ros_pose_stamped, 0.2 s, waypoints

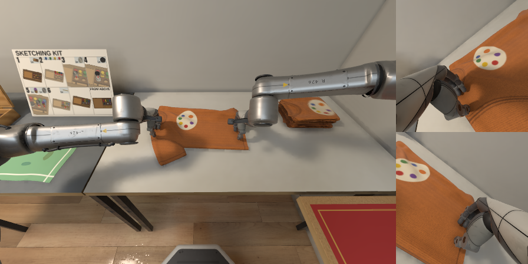R 588 -174 19, 1 0 -100, 100 -4 1, 31, tips 15 27 134, 25 74 135, 6 75 135, -11 74 131. L 604 188 21, 1 0 -100, -100 4 -1, 31, tips 15 -27 134, 25 -74 135, 7 -74 136, -11 -75 132. Base. Head 0 46. Camera 136 0 500, 69 0 -72, 0 -100 0
right_pose: {position: {x: 0.5883, y: -0.1739, z: 0.0192}, orientation: {x: 0.720, y: 0.694, z: 0.005, w: 0.005}}
right_gripper: {position: 0.0308}
right_thumb: {thumb_x: 0.0148, thumb_y: 0.0274, thumb_z: 0.1339}
right_index: {index_x: 0.0248, index_y: 0.0743, index_z: 0.1351}
right_middle: {middle_x: 0.0064, middle_y: 0.0745, middle_z: 0.1351}
right_ring: {ring_x: -0.0113, ring_y: 0.0744, ring_z: 0.1311}
left_pose: {position: {x: 0.6037, y: 0.1879, z: 0.0207}, orientation: {x: -0.694, y: 0.720, z: -0.005, w: 0.003}}
left_gripper: {position: 0.0310}
left_thumb: {thumb_x: 0.0147, thumb_y: -0.0270, thumb_z: 0.1342}
left_index: {index_x: 0.0249, index_y: -0.0740, index_z: 0.1354}
left_middle: {middle_x: 0.0065, middle_y: -0.0744, middle_z: 0.1356}
left_ring: {ring_x: -0.0111, ring_y: -0.0745, ring_z: 0.1316}
base: {forward: 0.0000, left: 0.0000, turn_left: 0.000}
head: {pan: 0.001, tilt: 0.805}

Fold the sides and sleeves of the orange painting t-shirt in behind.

right_pose: {position: {x: 0.5883, y: -0.1737, z: 0.0147}, orientation: {x: 0.720, y: 0.694, z: 0.005, w: 0.005}}
right_gripper: {position: 0.0310}
right_thumb: {thumb_x: 0.0138, thumb_y: 0.0273, thumb_z: 0.1338}
right_index: {index_x: 0.0249, index_y: 0.0736, index_z: 0.1353}
right_middle: {middle_x: 0.0064, middle_y: 0.0745, middle_z: 0.1346}
right_ring: {ring_x: -0.0113, ring_y: 0.0748, ring_z: 0.1312}
left_pose: {position: {x: 0.6030, y: 0.1881, z: 0.0183}, orientation: {x: -0.694, y: 0.720, z: -0.003, w: 0.002}}
left_thumb: {thumb_x: 0.0145, thumb_y: -0.0267, thumb_z: 0.1341}
left_index: {index_x: 0.0245, index_y: -0.0747, index_z: 0.1355}
left_middle: {middle_x: 0.0065, middle_y: -0.0748, middle_z: 0.1355}
left_ring: {ring_x: -0.0111, ring_y: -0.0746, ring_z: 0.1316}
base: {forward: -0.0004, left: 0.0001, turn_left: 0.000}
head: {pan: -0.002, tilt: 0.804}
